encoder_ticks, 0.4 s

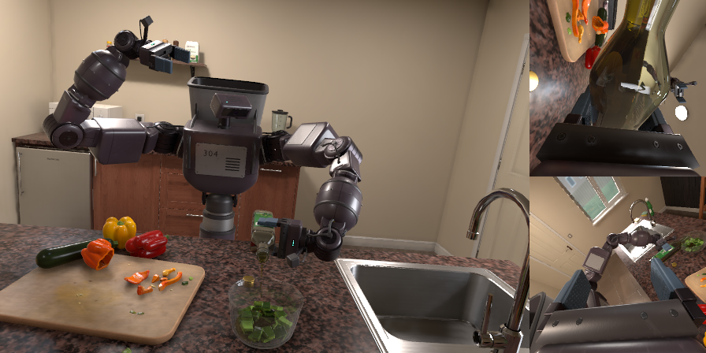R joints 84 64 1 121 -70 68 42, 423 -138 581, 28 94 -21, 86 -35 -38, 94. L joints 102 52 -123 68 38 81 -40, 701 152 149, -20 -98 -1, -5 0 100, 62. Torso joints 213. Camera 1602 85 514, -97 6 -22, 4 99 10
3008,2771,2062,3429,1257,2827,2527,94,3206,2640,653,2817,2480,2972,1590,62,213

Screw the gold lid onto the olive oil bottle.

3007,2771,2063,3430,1258,2827,2528,94,3203,2641,659,2818,2473,2966,1564,52,213
